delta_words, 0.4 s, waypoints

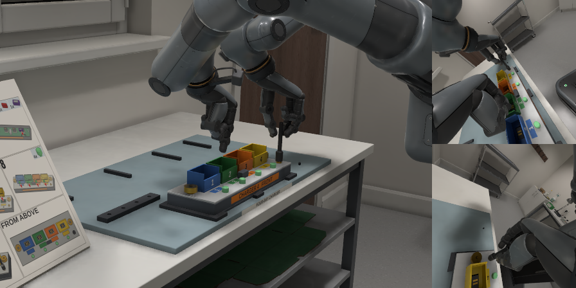R 148 359 1489, 1 100 -1, 92 0 39, 10, tips 17 34 124, 25 60 125, 6 61 124, -13 40 66. L 20 355 1330, 0 100 0, -40 0 -92, 0, tips 24 -44 81, 23 -47 124, 6 -44 75, -13 -40 67. Base. Camera 476, 1 26 97, 100 -4 0

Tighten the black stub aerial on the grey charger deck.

R right 1 down 1 away 1 cw 9 close 10t500503500i500496500m500496500r500500501 L right 0t500500499i500500500m500500500r500500500 B500500500
